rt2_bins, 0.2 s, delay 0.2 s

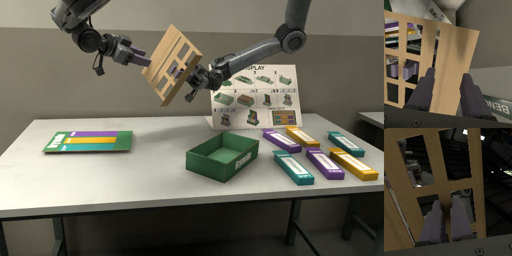R 304 82 293, -1 96 28, -87 13 -48, 15. L 409 131 331, -14 -93 -34, 85 -29 44, 40. Base. Camera -410 855 481, 60 -72 -34, -76 -65 3

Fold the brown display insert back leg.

0 128 128 128 128 128 128 229 130 127 129 129 129 125 147 128 128 128
